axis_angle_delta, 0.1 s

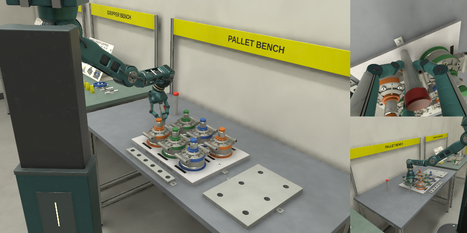R 487 -326 78, -6 -22 -97, -20 -95 22, 20, tips 0 -19 152, 16 9 152, -15 9 152. Base. Camera -1010 -385 764, 91 0 -41, 1 -100 2

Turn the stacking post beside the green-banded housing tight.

position: 0.1 0.1 0.1; rotation: -0.01 -0.03 -1.00 26.0; gripper: 0.6; thumb: 0.0 1.8 -0.9; index: -2.0 -1.3 -1.2; middle: 1.9 -1.3 -1.2
base: 0.0 0.0 0.0
